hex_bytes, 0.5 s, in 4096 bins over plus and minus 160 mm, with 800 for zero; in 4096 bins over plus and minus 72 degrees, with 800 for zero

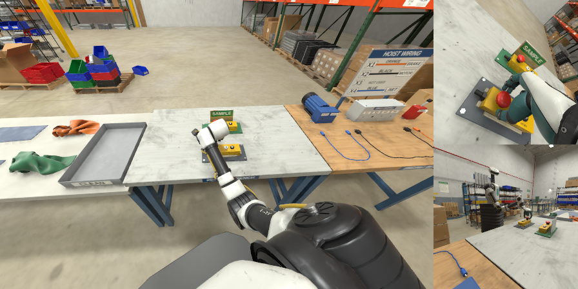R -10 571 560, 1 100 0, -7 0 100, 47, tips 15 16 125, 24 77 125, 6 77 125, -10 39 63, -22 40 56. Base. Head -30 45. Camera 648, 0 71 70, 100 0 0

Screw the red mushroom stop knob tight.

8097F67FE7FF7FA1AE84A80080080080080080080080080080180C80F7FC7FF81B800800800800800
